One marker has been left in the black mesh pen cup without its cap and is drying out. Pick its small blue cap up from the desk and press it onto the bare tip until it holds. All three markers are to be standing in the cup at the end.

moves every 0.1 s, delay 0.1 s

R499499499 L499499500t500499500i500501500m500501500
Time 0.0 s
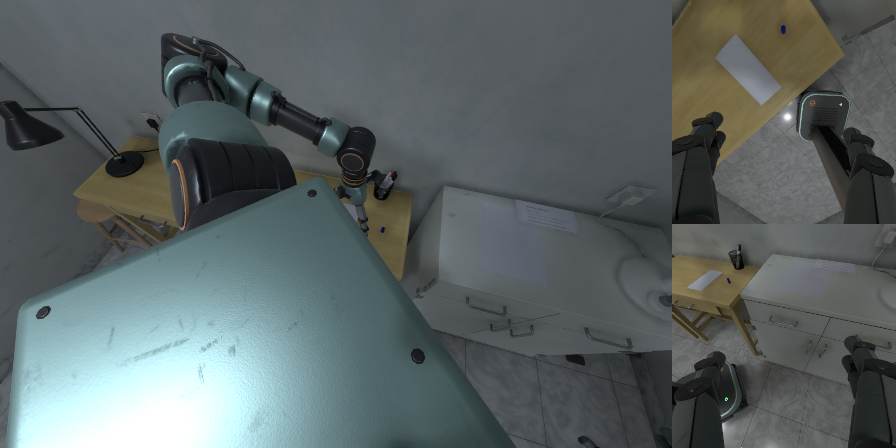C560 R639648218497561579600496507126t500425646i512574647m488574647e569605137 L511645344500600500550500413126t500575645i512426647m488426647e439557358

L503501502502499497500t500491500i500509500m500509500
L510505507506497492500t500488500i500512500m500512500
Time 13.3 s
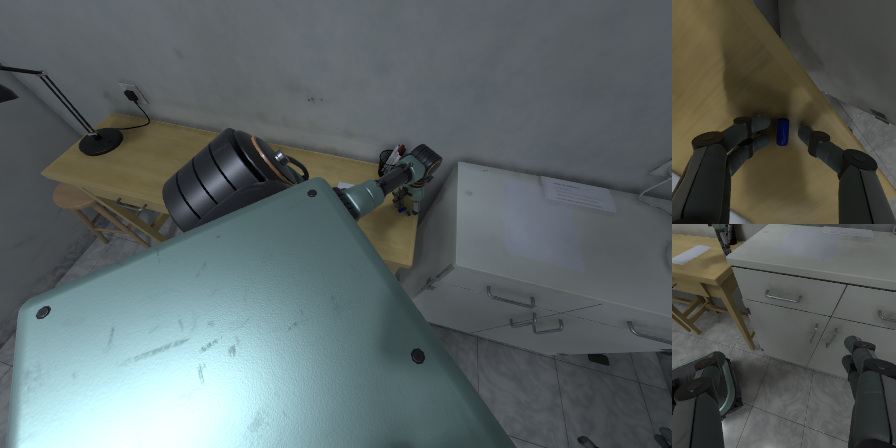C560 R639648218497561579600496507126t500425646i512574647m488574647e569605137 L562681372500600500551500414030t500524646i512477646m488477647e499616324

L498502499500501500500t500494500i500504501
Lt500494500i500505500m500505500
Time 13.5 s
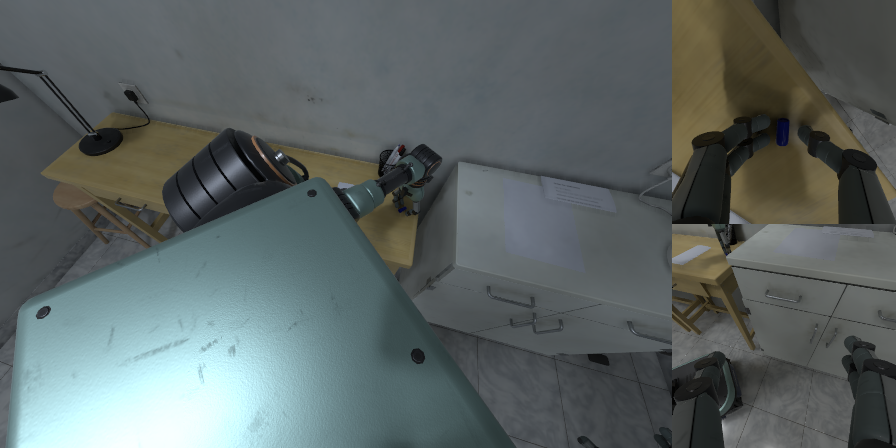C560 R639648218497561579600496507126t500425646i512574647m488574647e569605137 L562681372500600500551500414029t500523646i512477646m488478647e499616324

Lt500494500i500506500m500505500
Lt500494500i500506500m500505500
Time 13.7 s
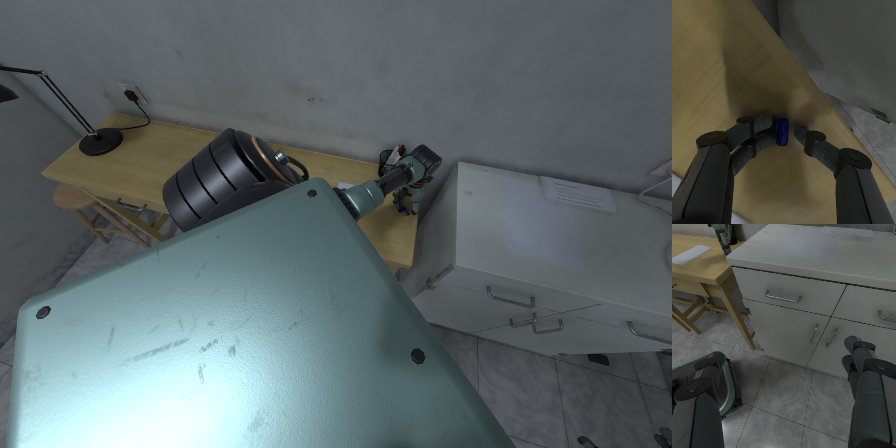C560 R639648218497561579600496507126t500425646i512574647m488574647e569605137 L562681372500600500551500414023t500520646i512479647m488481647e499616324

Lt500494500i500505500m500505500
Lt500494500i500506500m500506500
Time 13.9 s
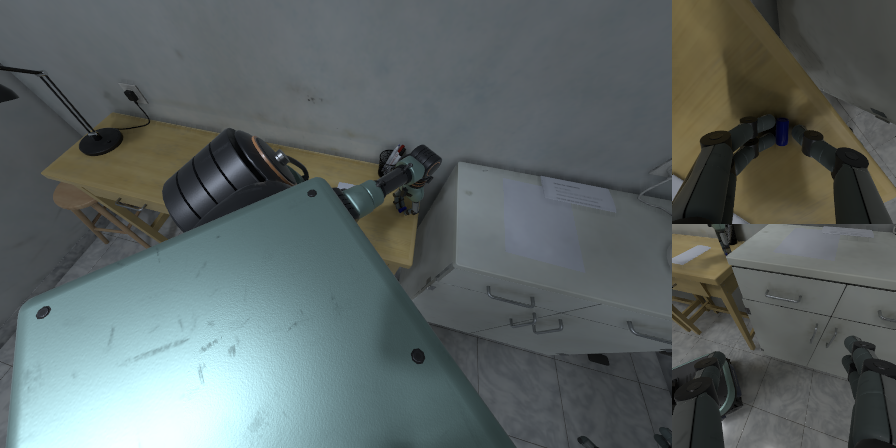C560 R639648218497561579600496507126t500425646i512574647m488574647e569605137 L562681372500600500550500414016t500516646i512483647m488484647e499616324

Lt500494500i500506500m500506500
Lt500497499i500502499m500502499
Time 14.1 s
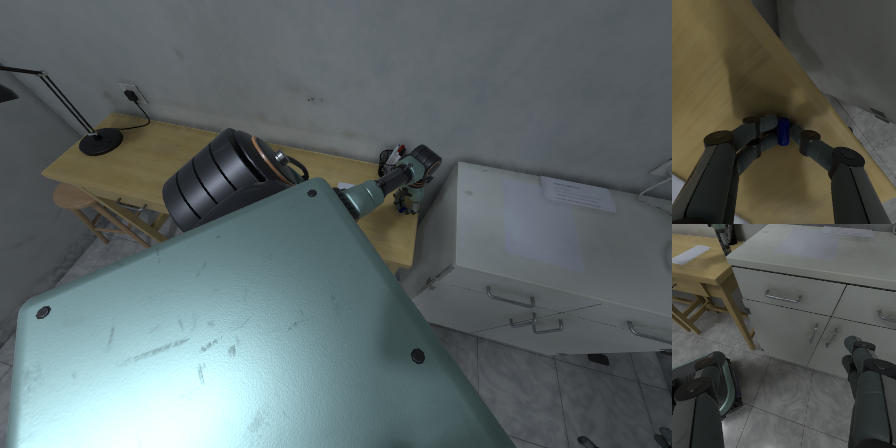C560 R639648218497561579600496507126t500425646i512574647m488574647e569605137 L562681372500600500550500414011t500514646i512485647m488486647e499616324

L498501500500500500500t500494497i500504498m500504498
Lt500491495i500506497m500506497
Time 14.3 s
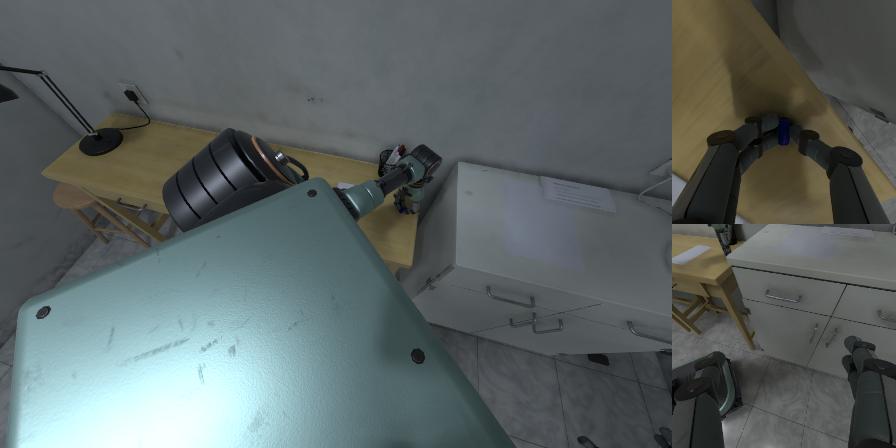C560 R639648218497561579600496507126t500425646i512574647m488574647e569605137 L562681372500600500550500414010t500514647i512486648m488487648e499616324

Lt500490495i500507497m500507497
hold
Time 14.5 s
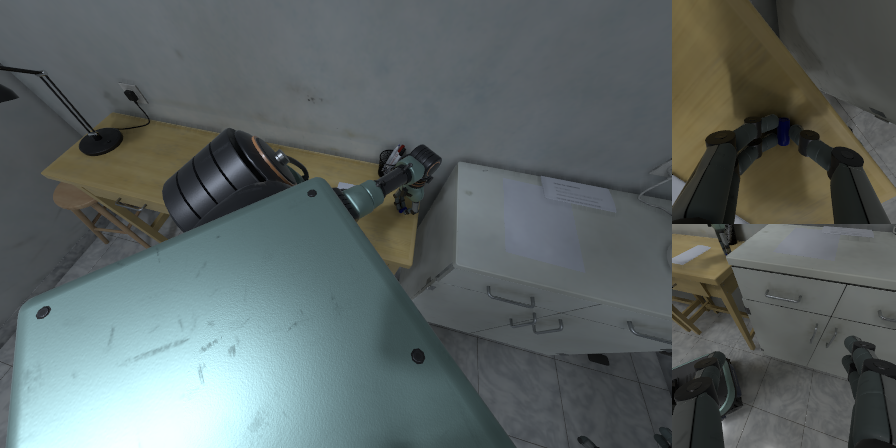C560 R639648218497561579600496507126t500425646i512574647m488574647e569605137 L562681371500600500550500414010t500513646i512486647m488487647e499616324

hold
L499495500
L499490500
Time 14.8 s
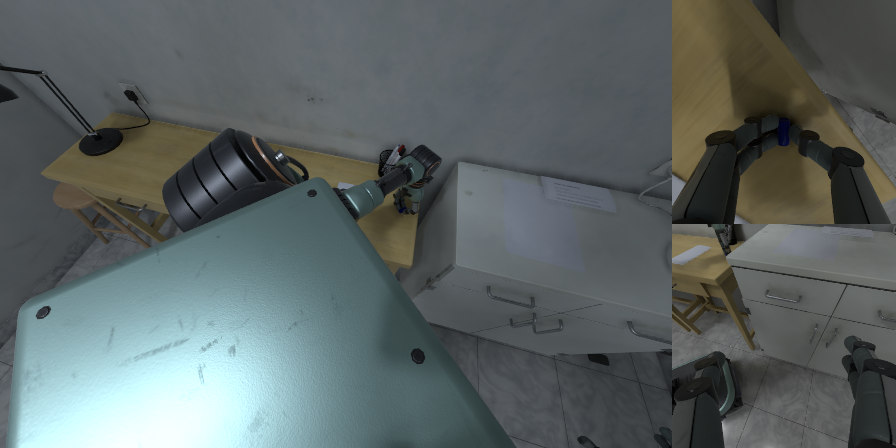C560 R639648218497561579600496507126t500425646i512574647m488574647e569605137 L562681371500600500550500414009t500513645i512487647m488487647e498616324

L499484502
L498480503
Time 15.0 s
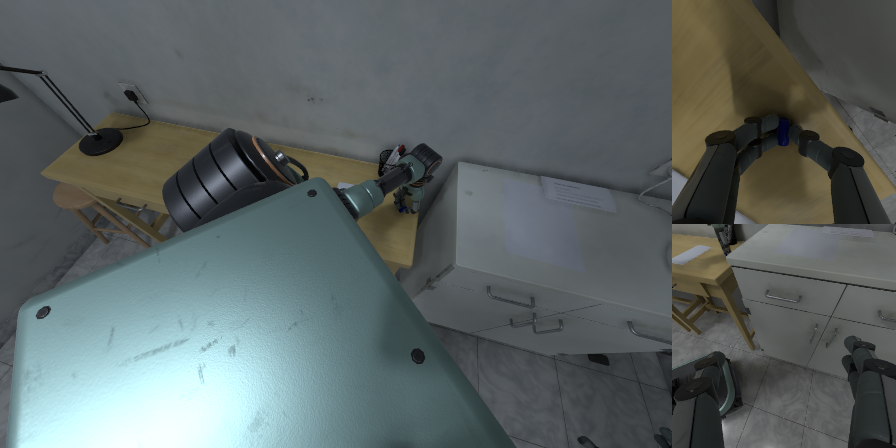C560 R639648218497561579600496507126t500425646i512574647m488574647e569605137 L562679371500600500550500414009t500513645i512487647m488487647e498616324

L498479504
L498481503
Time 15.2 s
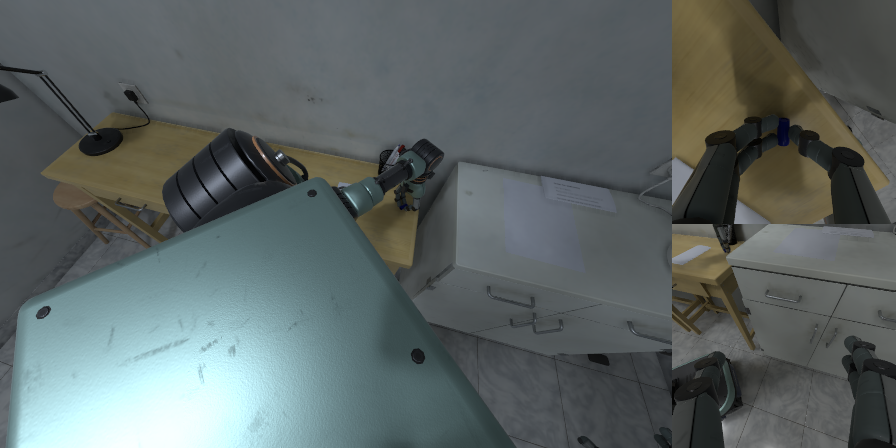C560 R639648218497561579600496507126t500425646i512574647m488574647e569605137 L562675372500600500550500414009t500513645i512487647m488487647e498616325

L499488502
hold
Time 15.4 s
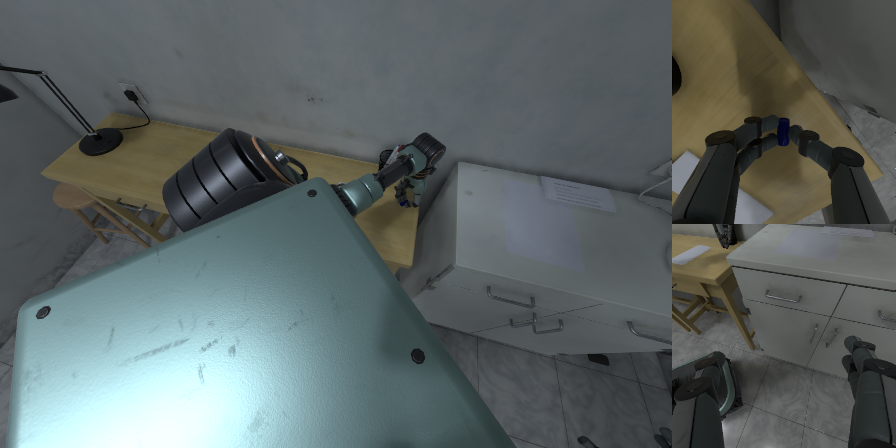C560 R639648218497561579600496507126t500425646i512574647m488574647e569605137 L562671373500600500550500414009t500513645i512487647m488487647e497616326

L499499500
hold
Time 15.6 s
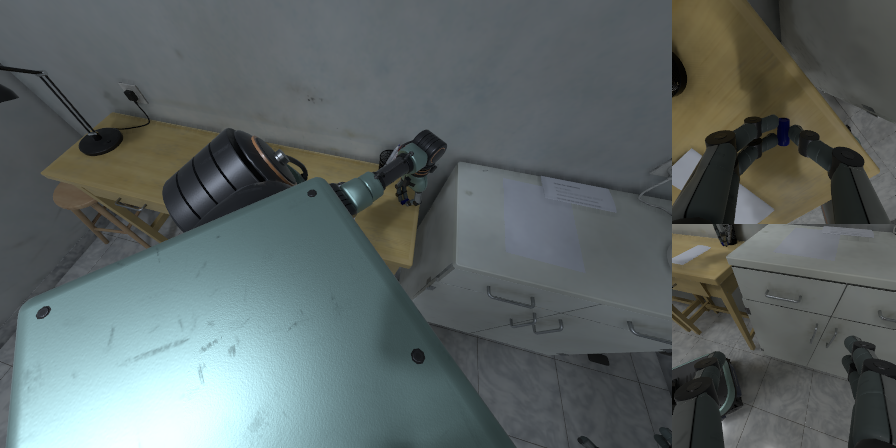C560 R639648218497561579600496507126t500425646i512574647m488574647e569605137 L562670373500600500550500414009t500513645i512487647m488487647e497615326

hold
L498497501505500496500
L497495502510500493500
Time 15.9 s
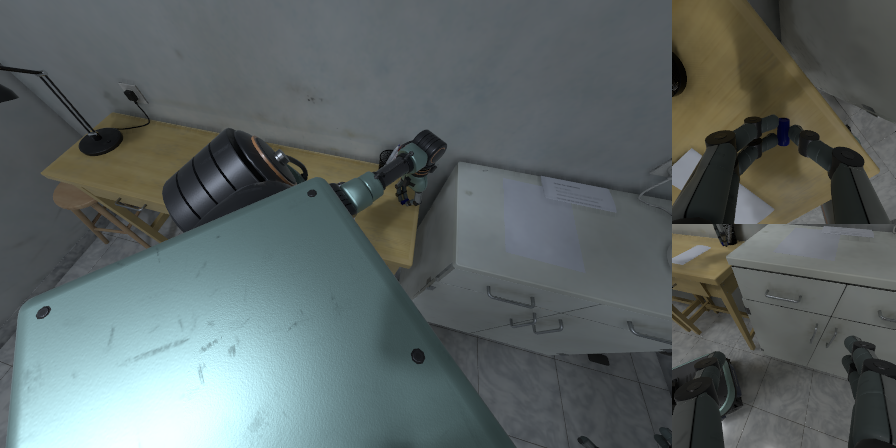C560 R639648218497561579600496507126t500425646i512574647m488574647e569605137 L562670373500600500550500414009t500513645i512487647m488487647e497615326

L496494502512500491500
L496493503513500489500
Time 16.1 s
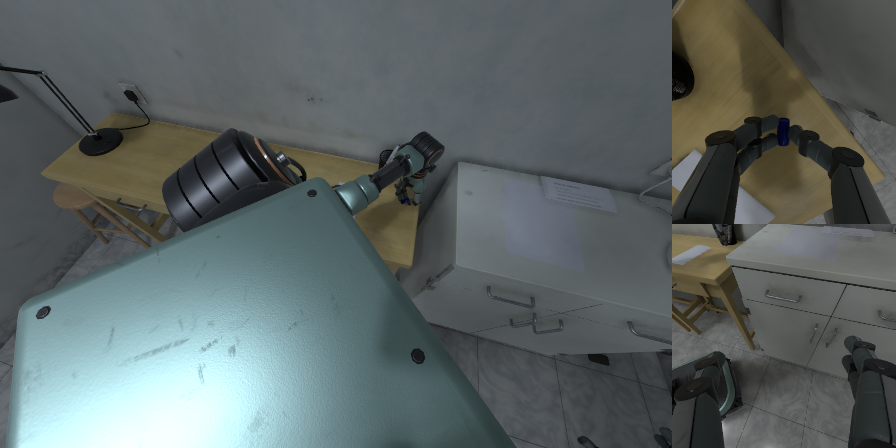C560 R638648218497561579600496507126t500425646i512574647m488574647e569605137 L561669374505600507551504414009t500513645i512487647m488487647e493618324

L496492504514500488500
L496491505514500488500
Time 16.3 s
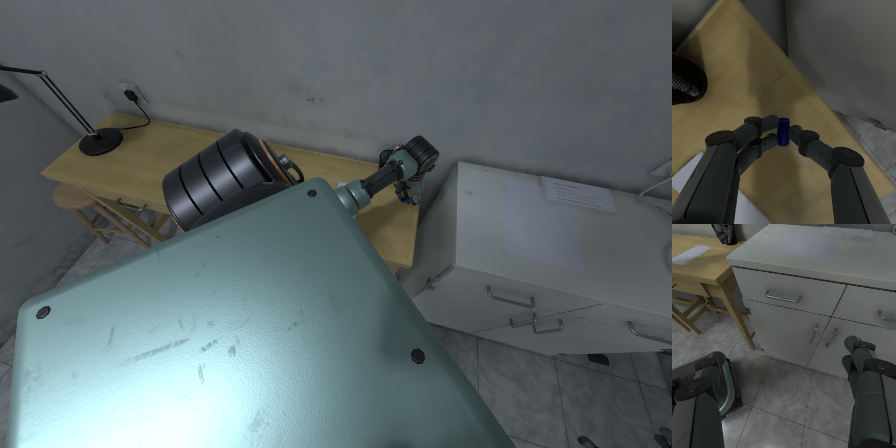C560 R639648218497561579600496507126t500425646i512574647m488574647e569605137 L561668375513598517551508414009t500513645i512487647m488487647e487620322

L496490506514500487500
L495489507514500487500
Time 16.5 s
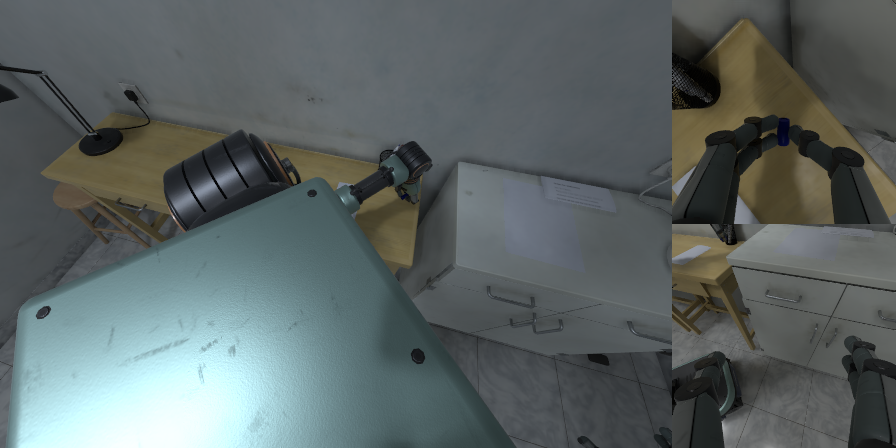C560 R639648218497561579600496507126t500425646i512574647m488574647e569605137 L561666376522594527552513415009t500513645i512487647m488487647e480622320

L495489507514501487500
L495489509513501488500
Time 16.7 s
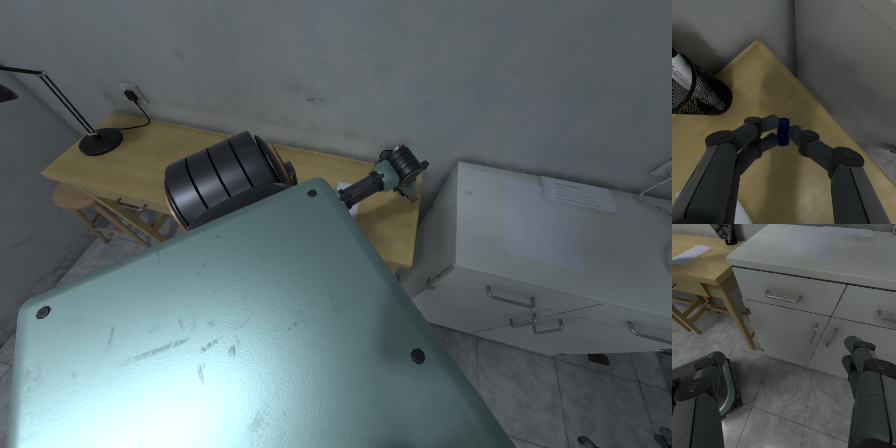C560 R639648218497561579600496507126t500425646i512574647m488574647e569605137 L560663378531588537553517417009t500513645i512487647m488487647e473623318

L495489510513502488500
L495488511513504487500
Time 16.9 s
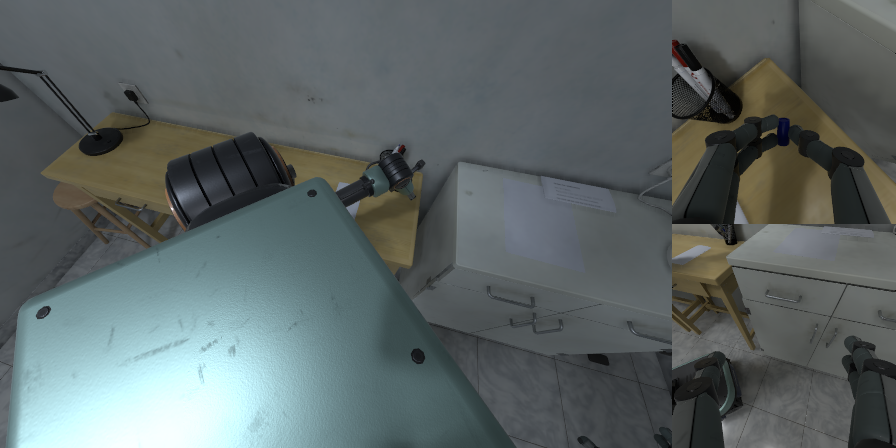C560 R639648218497561579600496507126t500425646i512574647m488574647e569605137 L559661380539580545554520418009t500513645i512487647m488487647e466623317

L495488512513506487500
L495487513513507488500
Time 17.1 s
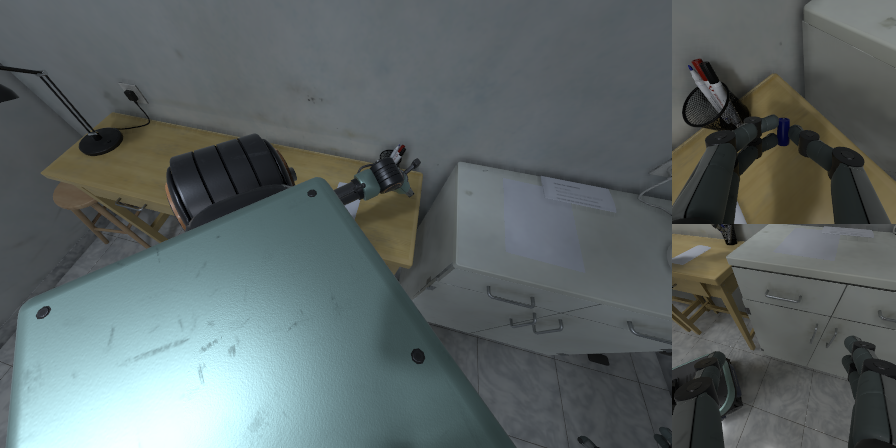C560 R639648218497561579600496507126t500425646i512574647m488574647e569605137 L559658382547571552554523419009t500513645i512487647m488487647e459621318

L495488514512508489500
L496488516512509490500
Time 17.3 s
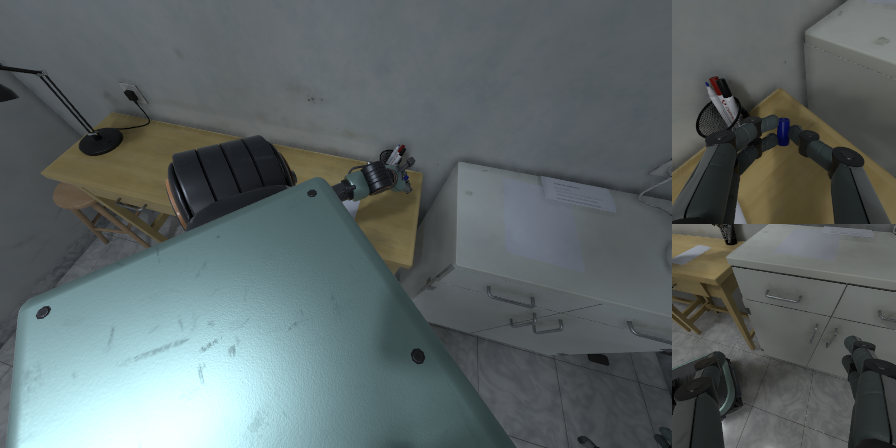C560 R639648218497561579600496507126t500425646i512574647m488574647e569605137 L558655385556562556552526419009t500513645i512487647m488487647e453619319

L496488518511511490500
L496488519510512490500
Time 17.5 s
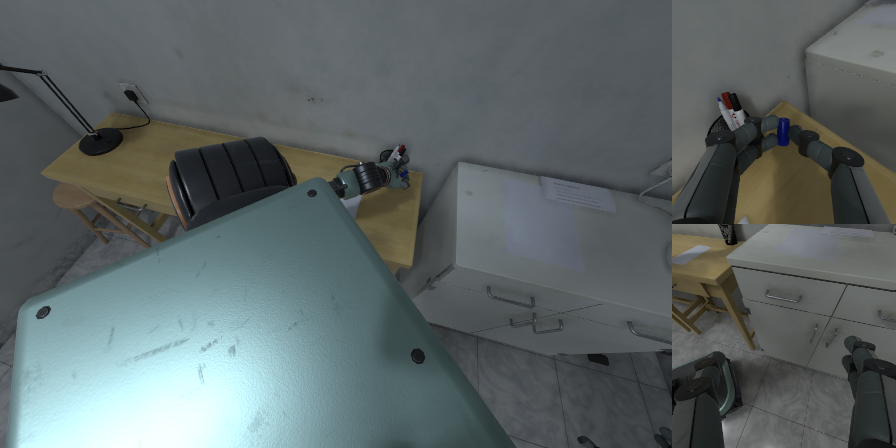C560 R639648218497561579600496507126t500425646i512574647m488574647e569605137 L558652389564552557548530418009t500513645i512487647m488487647e448616322

L496488522508511488500
L497489525506509485500
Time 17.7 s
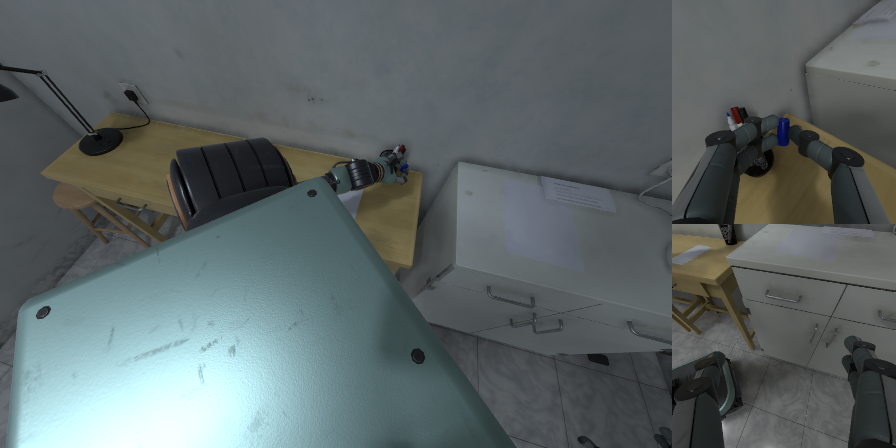C560 R639648218497561579600496507126t500425646i512574647m488574647e569605137 L557650393573543554543533416009t500513645i512487647m488487647e444611326

L498491525503504483500
L499492523501499482500
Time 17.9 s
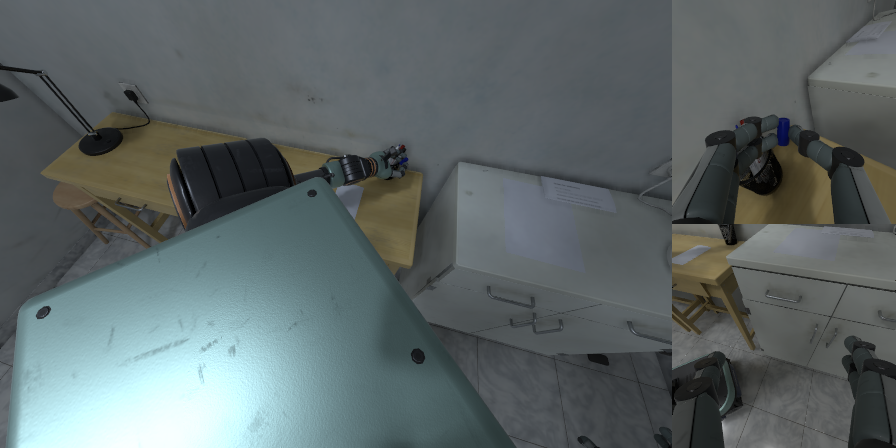C560 R639648218497561579600496507126t500425646i512574647m488574647e569605137 L557647398580533550540532414009t500513645i512487647m488487647e443609330

L500495518499496483500
L500497514498493484500
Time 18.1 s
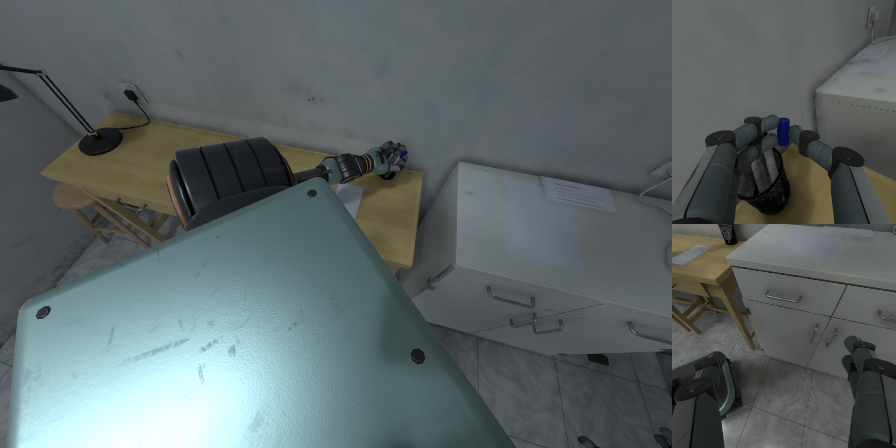C560 R639648218497561579600496507126t500425646i512574647m488574647e569605137 L556646402583524550543529414009t500513645i512487647m488487647e445609330

L501498513497491485500t500492497m500508497
L501499513497489486500
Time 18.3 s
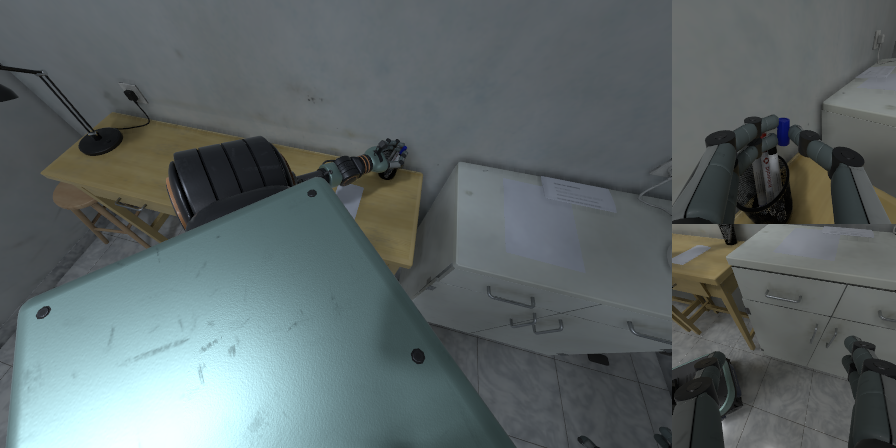C560 R639648218497561579600496507126t500425646i512574647m488574647e569605137 L556645407583512554551520416009t500513645i512487647m488487647e449612328

L501499512497487486500
L501499511496486487500
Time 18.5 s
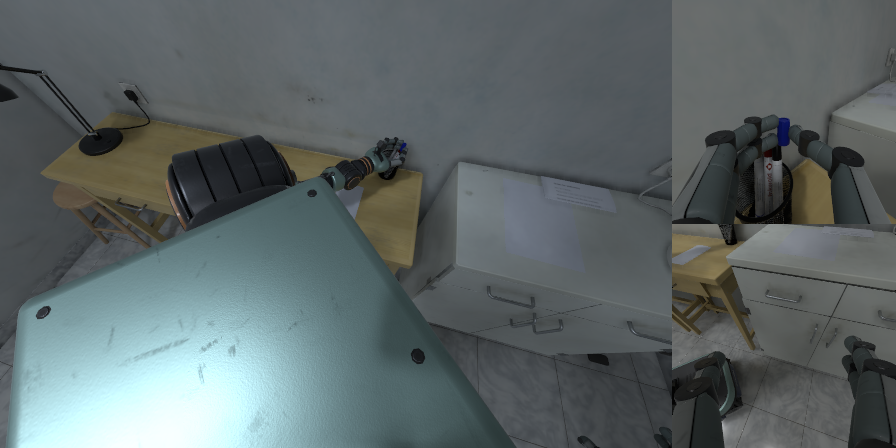C560 R639648218497561579600496507126t500425646i512574647m488574647e569605137 L557645410580505560559512420009t500513645i512487647m488487647e453615327

L501500511496486488500
L501500511496485490500
